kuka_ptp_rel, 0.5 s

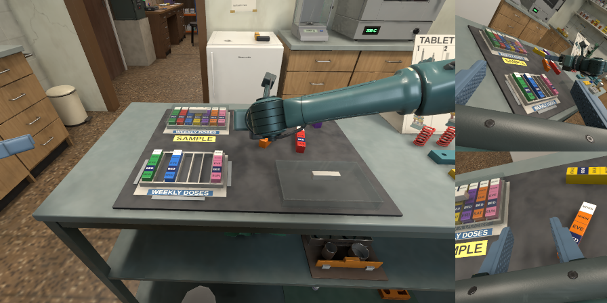R joints 109 32 -117 106 -141 65 99, 608 -133 886, 84 -5 -54, -7 -100 -1, 48. L joints 10 34 31 114 -78 77 -17, 450 312 967, 62 -78 -7, -70 -60 39, 110. Torso joints 245. Base. Camera 115 -10 1184, 77 -9 -63, -12 -99 0

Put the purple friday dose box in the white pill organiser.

R: PTP_REL {A1 1.96, A2 13.53, A3 -4.98, A4 -5.68, A5 0.32, A6 -17.00, A7 -12.07}
L: PTP_REL {A1 -0.03, A2 -0.03, A3 0.00, A4 -0.01, A5 -0.01, A6 0.00, A7 -0.05}
